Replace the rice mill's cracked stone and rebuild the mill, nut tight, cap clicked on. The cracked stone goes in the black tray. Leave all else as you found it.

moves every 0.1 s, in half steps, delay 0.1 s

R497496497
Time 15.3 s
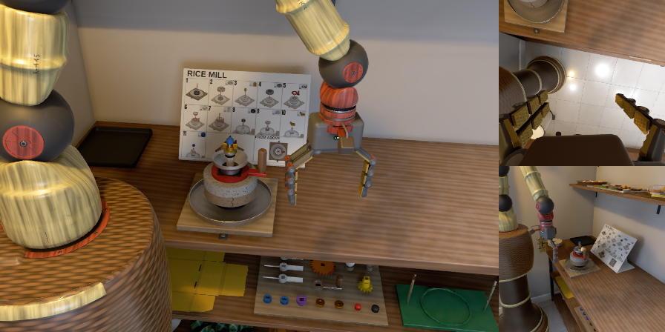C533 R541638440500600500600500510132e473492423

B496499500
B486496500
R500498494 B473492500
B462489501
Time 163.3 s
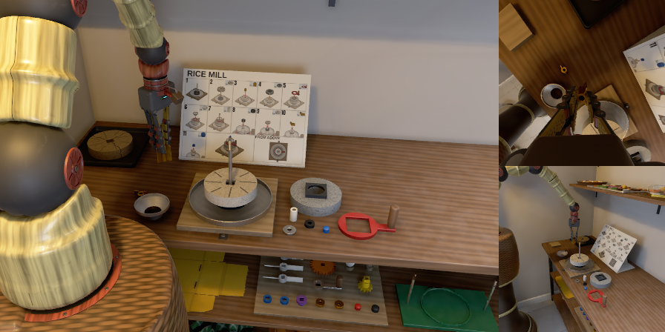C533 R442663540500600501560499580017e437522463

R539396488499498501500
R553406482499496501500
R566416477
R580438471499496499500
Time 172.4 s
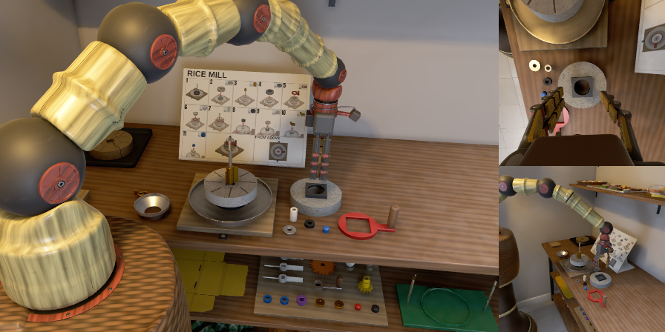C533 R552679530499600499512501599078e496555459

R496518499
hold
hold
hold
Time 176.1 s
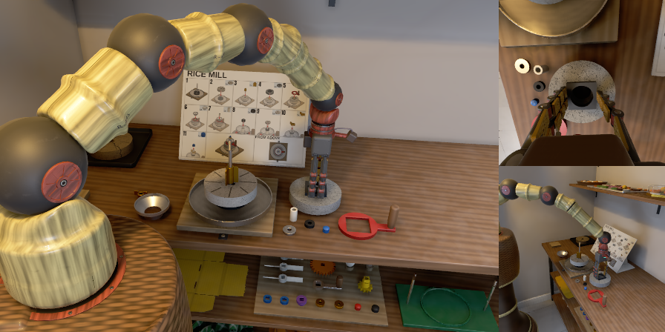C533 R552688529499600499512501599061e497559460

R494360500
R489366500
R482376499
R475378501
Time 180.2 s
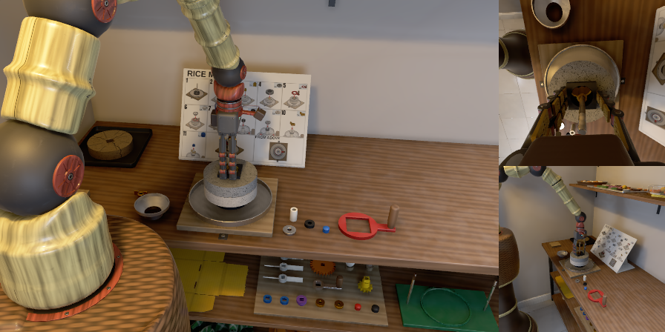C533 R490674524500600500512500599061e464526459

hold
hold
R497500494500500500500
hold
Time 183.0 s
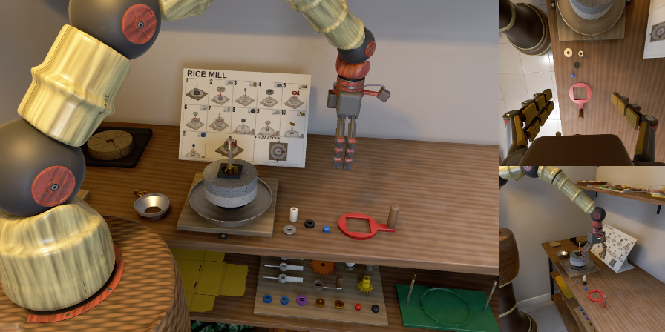C533 R565654504499600500512500599118e500530442

R556582482
R546590483
R534596488
R522600491
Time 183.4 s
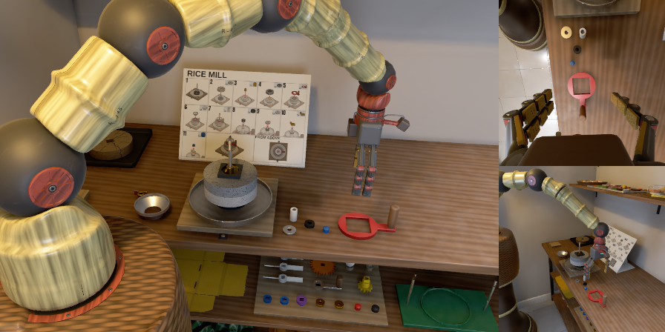C533 R576673500499600500512500599118e509547443

R511598494
R503590497
R497568497
R496546499
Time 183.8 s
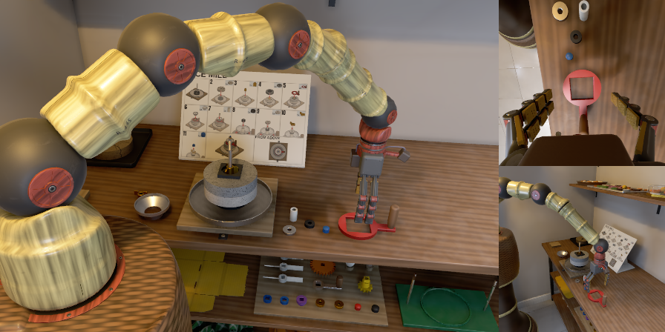C533 R578692500499600500512500599118e512561445

R496520499
hold
hold
hold
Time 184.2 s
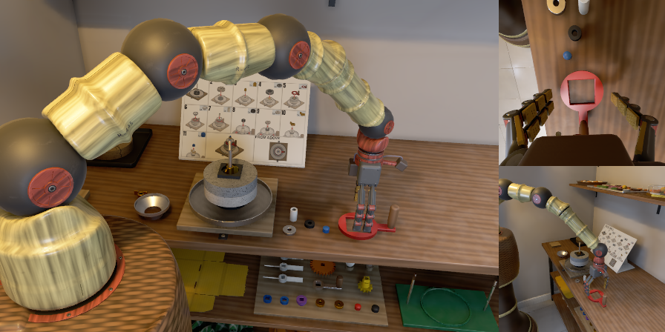C533 R578695500500600500512500599118e513563445

hold
hold
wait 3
R500508497
R500522497500498500500
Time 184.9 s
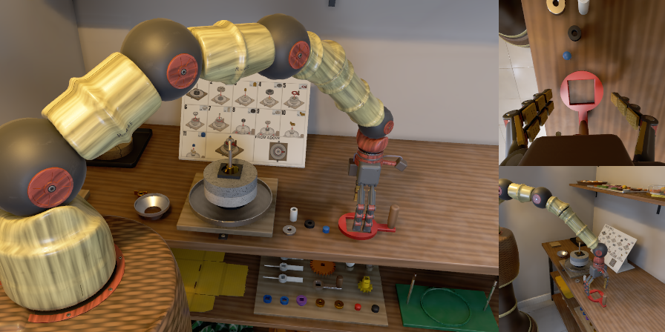C533 R578696500500600500512500599118e513563445

R498530496
R500526497
R498520496
R497516497
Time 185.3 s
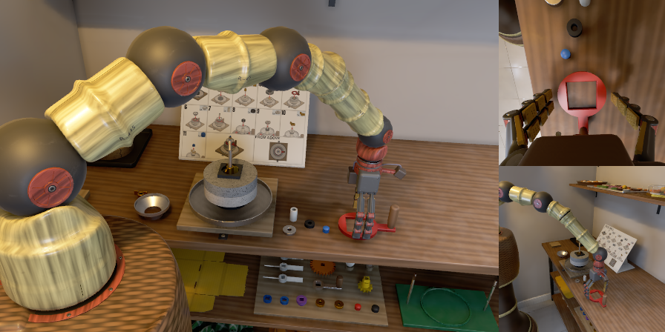C533 R578703500500600500511500599118e514570446

R497508497
hold
hold
R497494497500500500460
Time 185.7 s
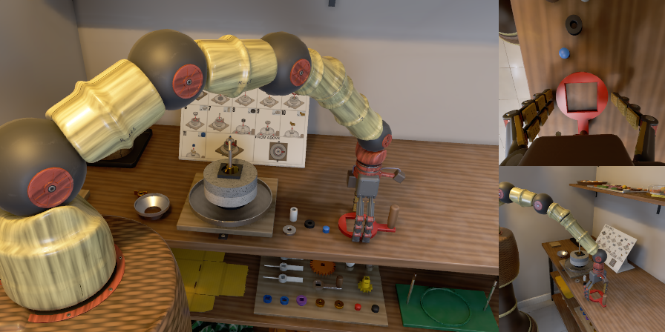C533 R578704500500600500511500599118e514571446

R497496497500500500460
R499496499500500500460
hold
R497494497500500500460
R497494497500500500460
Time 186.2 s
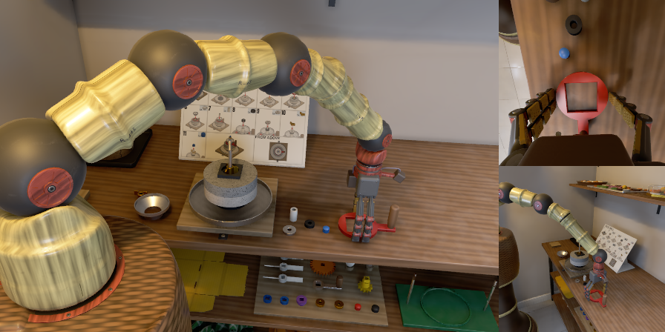C533 R578704500500600500511500599105e514571446

R497496497501500499490
R499496499501500499490
R497496497500500500490
hold
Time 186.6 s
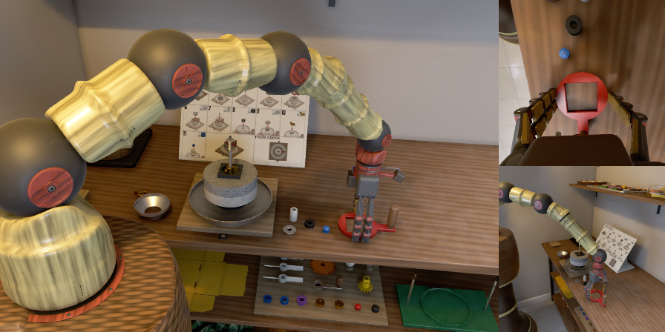C533 R578704500500600500511500599104e514571446

hold
hold
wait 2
R499470499
R499444499
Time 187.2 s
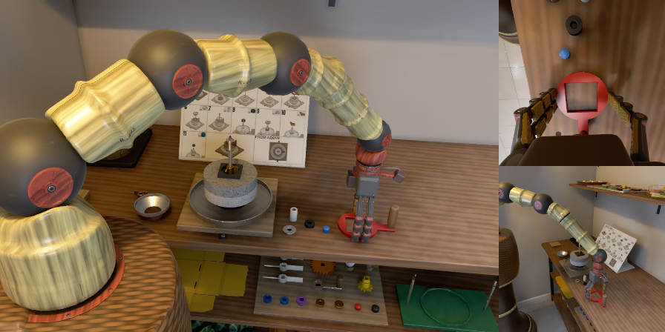C533 R578703500500600500511500599104e513570446

R499410499
R491394497
R486382503
R479382505
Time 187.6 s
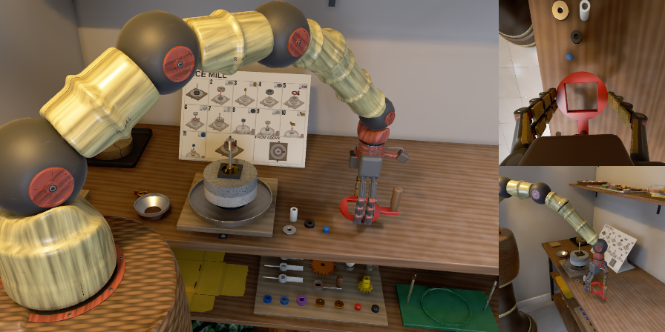C533 R577684500500600501511499599104e510553444

R470386508
R462390511
R448398514
R435406515
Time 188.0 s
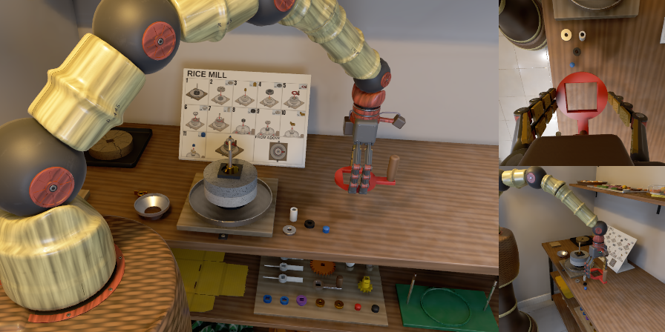C533 R569662502500600500511499599104e503535442

R424416519
R416426522
R404442525
R397456526
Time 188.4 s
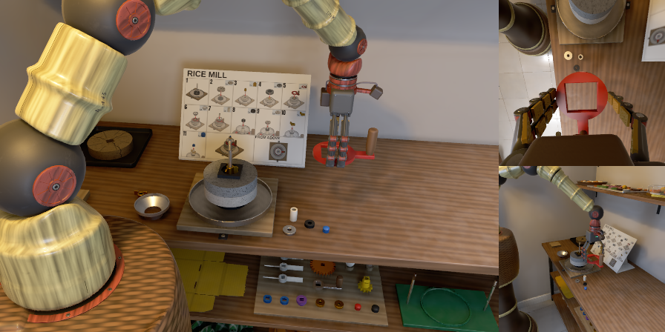C533 R552647507500600500511500599104e491521441

R393470528
R393478528
R392486526
R390492528
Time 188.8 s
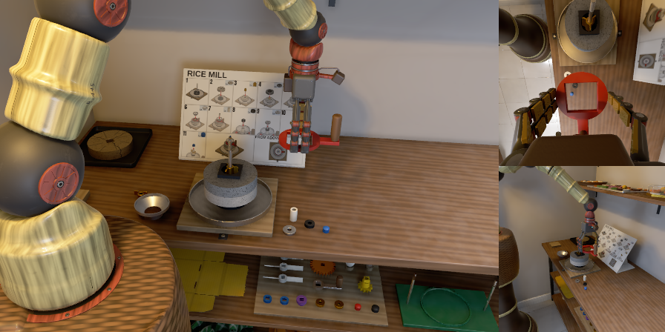C533 R532643512500600500511500599104e482515442

R390494528
R390494528
R392496526
R394498526
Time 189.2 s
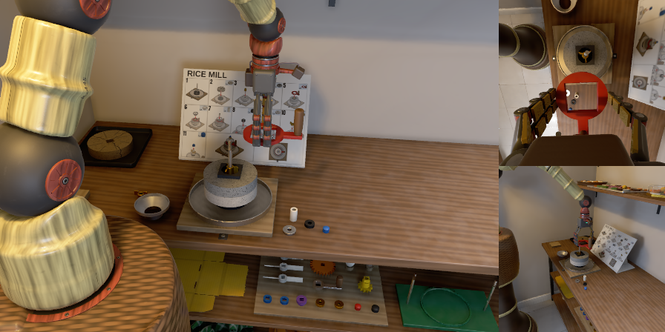C533 R507643519500600500511500599104e467510445

R403510523501502501500
R417528520
R449558510
R482580502
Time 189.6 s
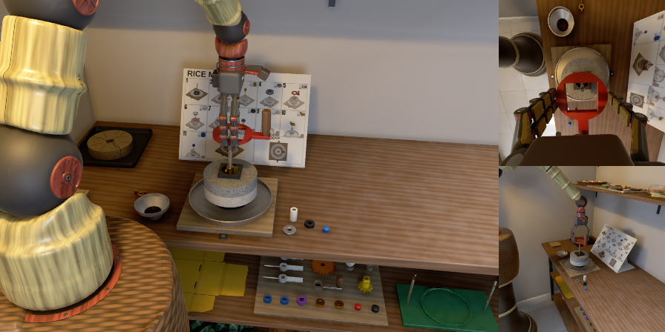C533 R490650524500600500512500599104e460512450

R500588497
R503584497
R501564496
R498544496
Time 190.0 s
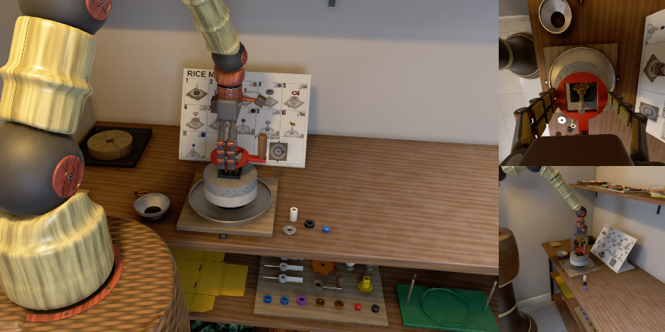C533 R490668524499600500512500599104e463522456

R500518497
hold
hold
hold
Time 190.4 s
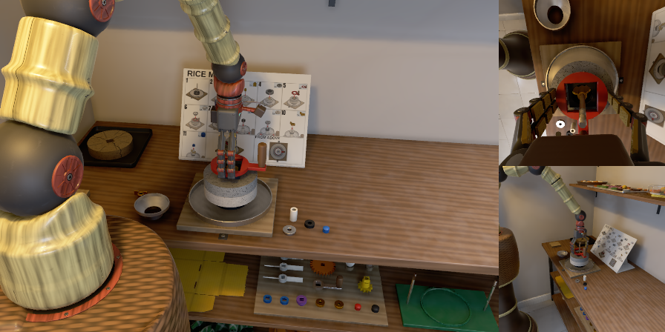C533 R490671524499600500512500599104e464524457

hold
hold
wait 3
R499506499
R499516499
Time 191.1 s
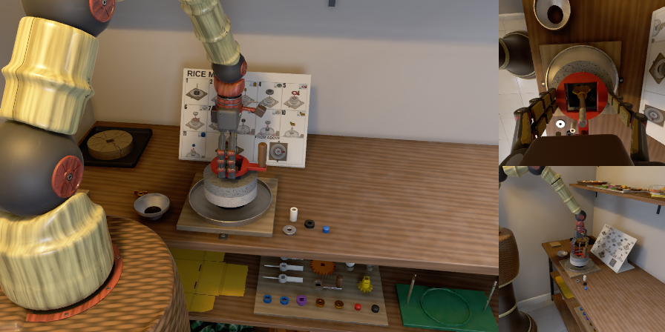C533 R490671524499600500512500599104e464525458

R497520497
R497518497499498499514
R497510497
R497500497501500499500
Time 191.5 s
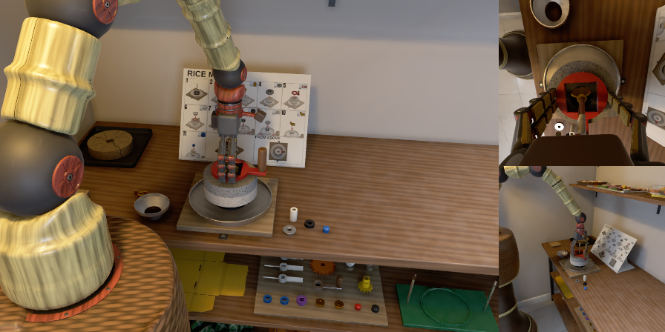C533 R490676524500600499511501599105e464528459

hold
hold
R499496499
hold
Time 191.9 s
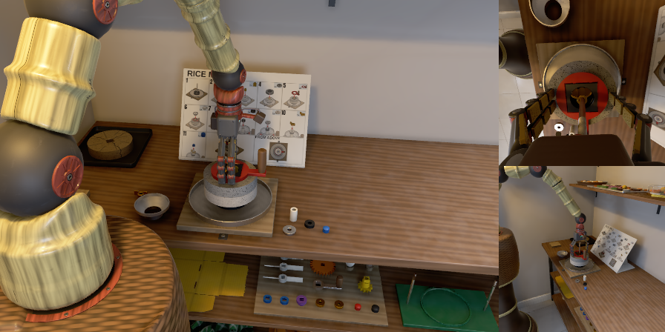C533 R490676524500600500512500599118e464528459

hold
R499492499
R498474496
R498448496
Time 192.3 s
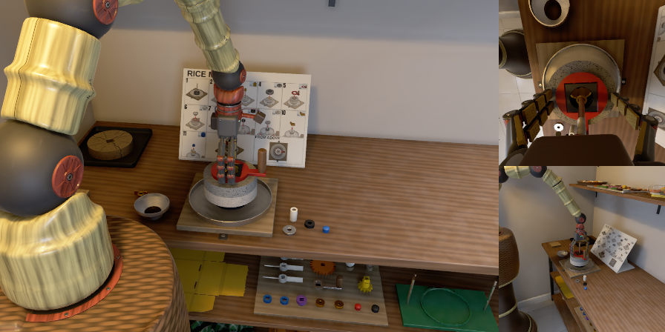C533 R490675524500600500512500599119e464526459

R499420499
R499402499
R499394499
R494394497499500501493
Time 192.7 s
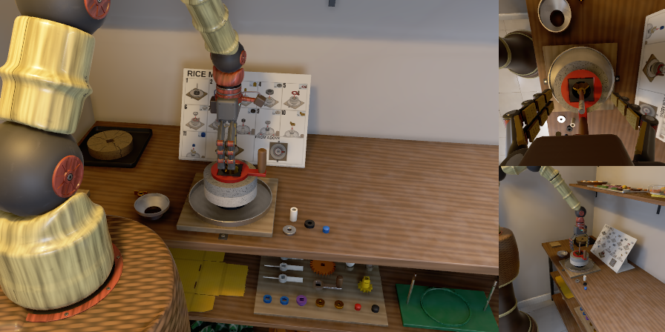C533 R490659524500600501512499599119e461515452

R476406493
R450426488
R420458485
R401484479
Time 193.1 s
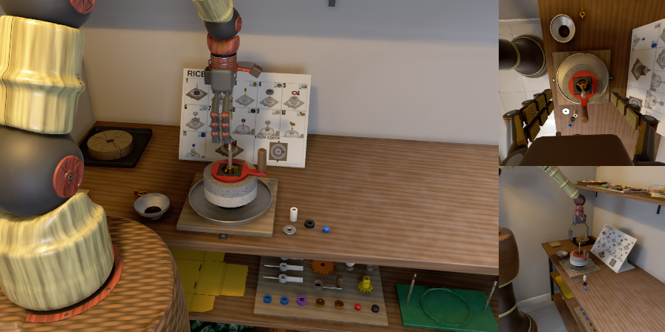C533 R483642523500600501512499599113e454505445

R392500477
R396504478500500500500
R398516477
R402528478
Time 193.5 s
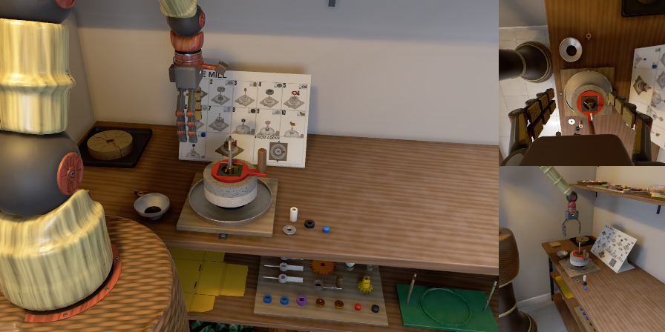C533 R462642519501600500512499599112e444502443

R409544479
R420560482
R435578484
R452588487
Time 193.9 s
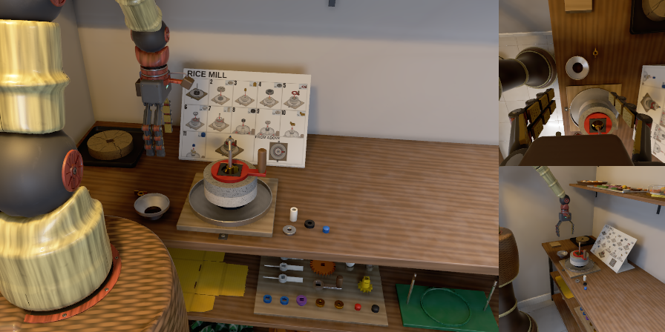C533 R443653515501600500512500599112e436506447

R466596489
R477598492
R487596493
R494588497
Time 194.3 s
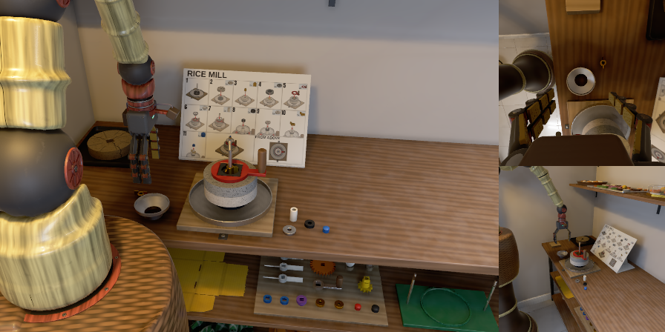C533 R436674513500600499512500599112e434519457

R500568497
R501544499
R503520497
hold
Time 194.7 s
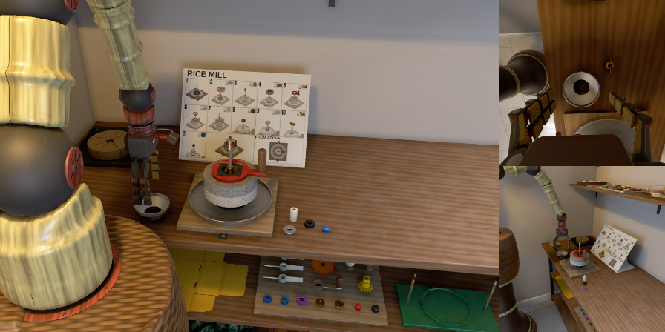C533 R435687513500600500512500599112e434527461

hold
hold
hold
hold
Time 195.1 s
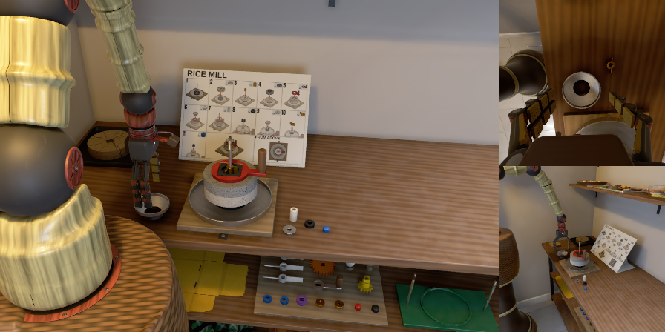C533 R436687513500600500512500599112e434527461

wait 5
R501498499
hold
hold
R501496499
hold
R501500499
R500518497
R500536494
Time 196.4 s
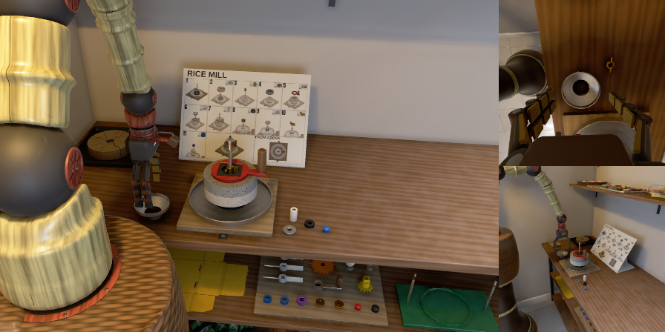C533 R436688514500600500512500599112e434527462

R500542494
R500536497
R501530499
R501524496
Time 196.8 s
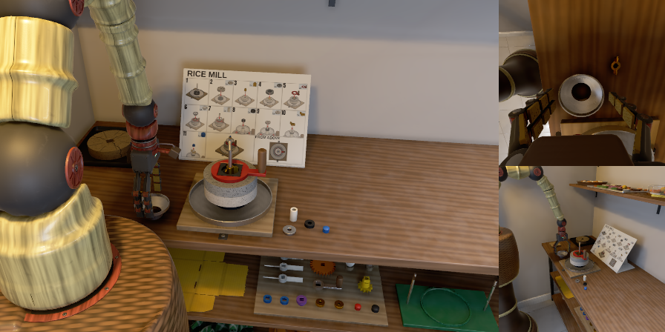C533 R436698513500600500512500599112e434535466

R501512496
R500502497
hold
R500496497500500500460
R501496499500500500460
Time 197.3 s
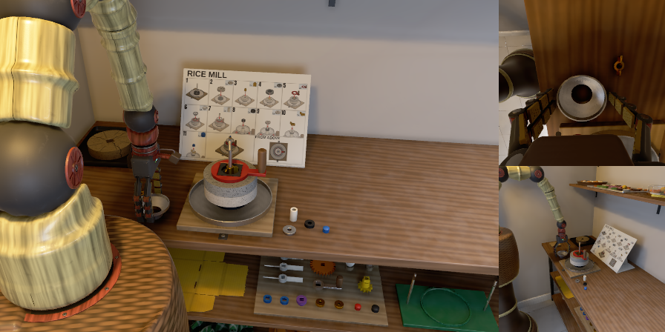C533 R436700513500600500512500599112e434536466

R501498499500500500460
hold
hold
R500496497500500500460
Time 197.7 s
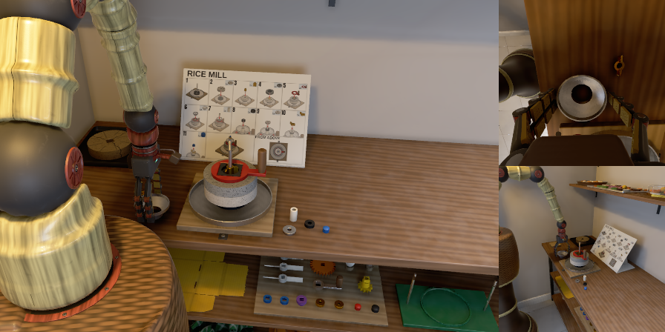C533 R436700513500600500512500599099e434536466

R500496497500500500460
R501496499500500500490
R500496500500500500490
R500496500500500500490
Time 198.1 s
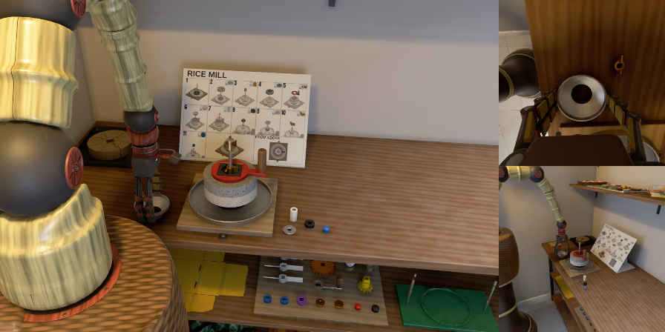C533 R436700513500600500512500599094e434536466

hold
hold
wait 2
R500472497
R501444499
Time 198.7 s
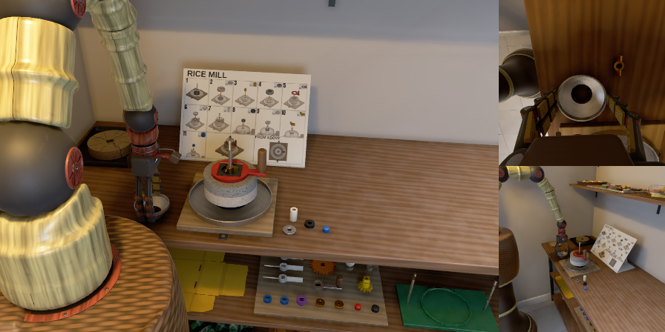C533 R436698513500600500512500599094e434535466

R503412500
R506396497
R508386500
R513386501
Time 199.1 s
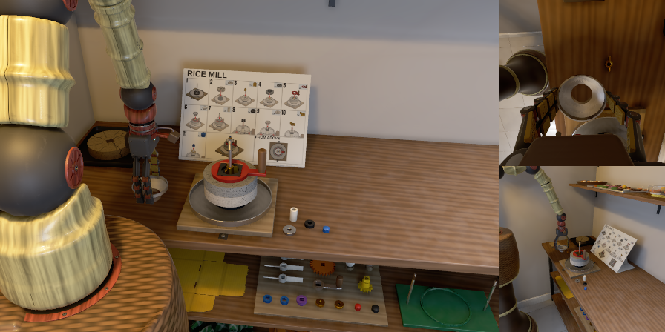C533 R437678513500600501512499599094e434520457

R521388504
R528388505
R538392506
R551398510
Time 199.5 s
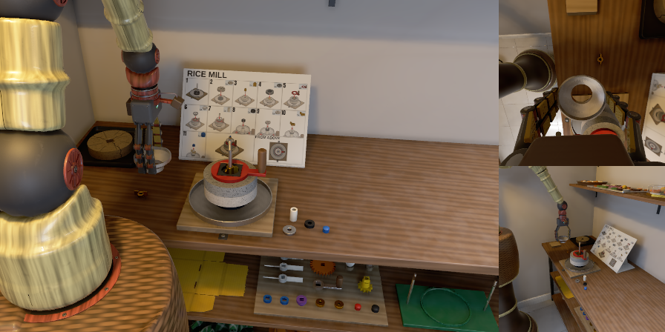C533 R442656514500600501512499599094e437506446

R568410513
R581424517
R595448519
R605466520
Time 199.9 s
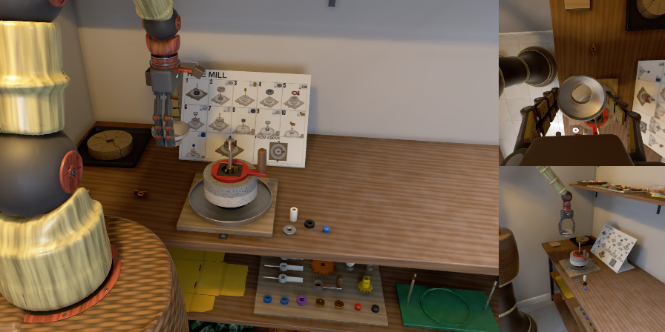C533 R458640518500600500512500599094e444500441

R609486519
R611494520
R608504518
R598512516
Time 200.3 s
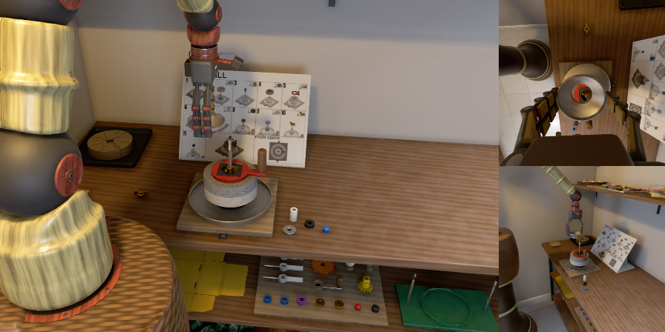C533 R481639522499600499512501599094e455504445

R565542510
R530570504
R504588498
R496586499
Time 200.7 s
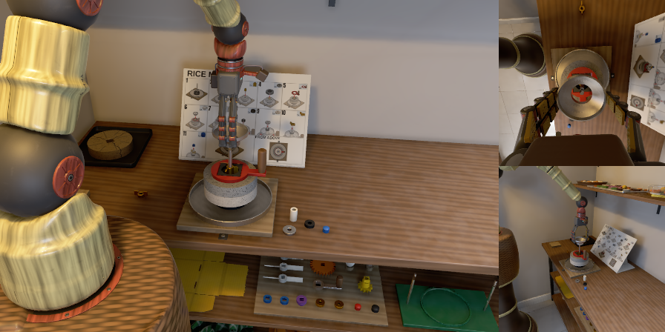C533 R491652524500600499512501599094e461514451

R494568497
R497546497503500500500
R497522494
hold
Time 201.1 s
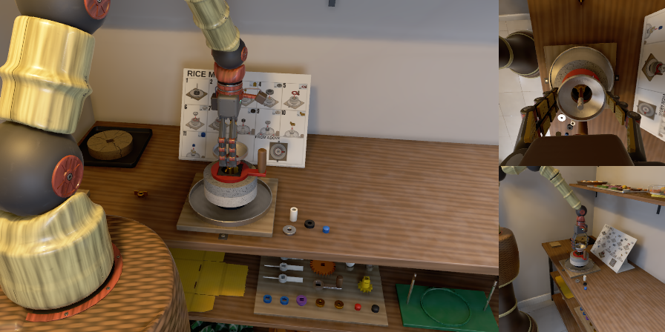C533 R491664524500600500512500599094e463520455

hold
hold
hold
hold
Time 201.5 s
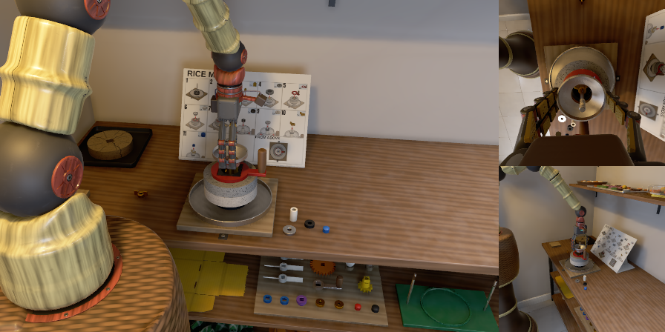C533 R490664524500600500512500599094e463520455

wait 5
R497496497
hold
hold
hold
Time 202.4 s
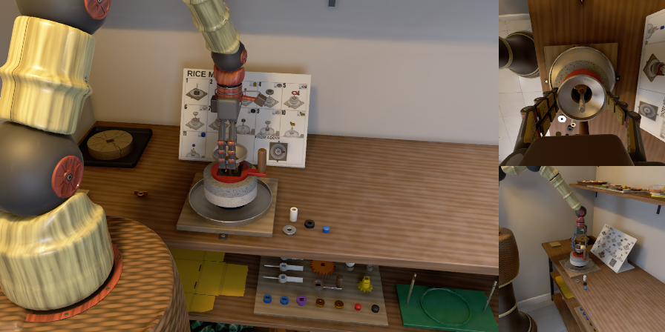C533 R490664524500600500512500599094e463520455

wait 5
R499506499
R497516500
R499522499
R499518499501500499517
hold
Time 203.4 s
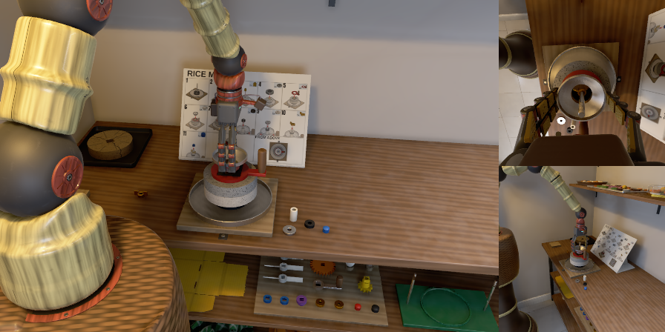C533 R490668524500600500512500599094e463523457

R497500497500500500500
hold
hold
hold
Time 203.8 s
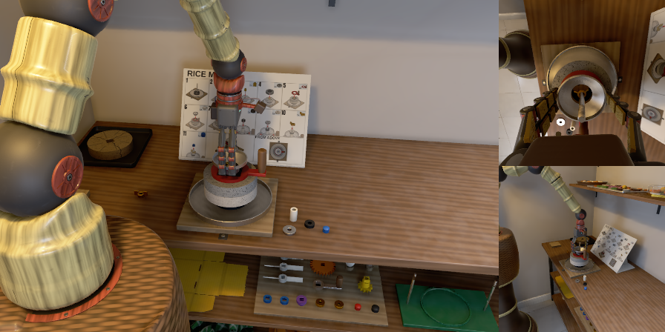C533 R490669524500600500512500599101e463523457

hold
hold
R497492497
R497474497
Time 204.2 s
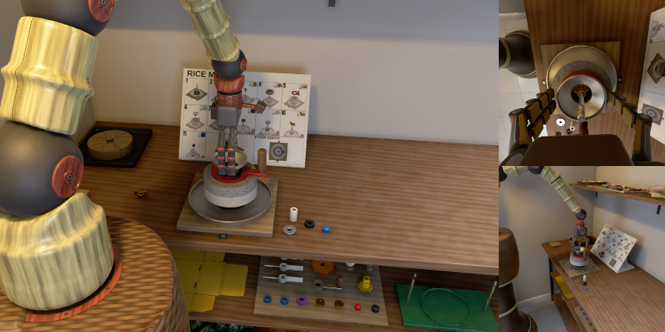C533 R490669524500600500512500599111e463523457

R499450499
R500424497
R500406497
R506398494
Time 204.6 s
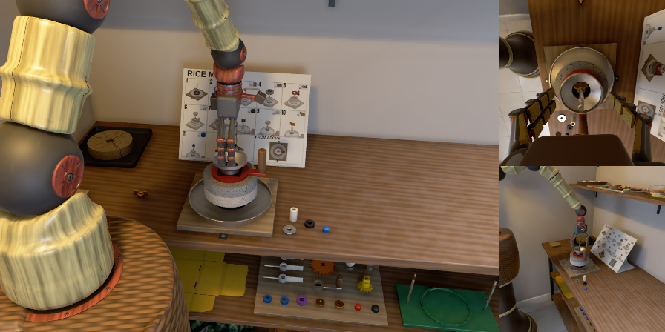C533 R490658524500600500512500599111e461514452

R517404491500500500460
R548436479499500501460
R579470470499500501460
R595496464
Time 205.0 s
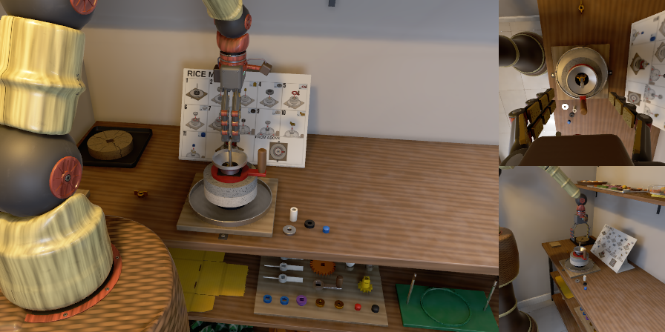C533 R497641521500600500512500599109e464508445

R598504464499500499460
R593518461499500499460
R587530464500500497460
R574550466500500497460
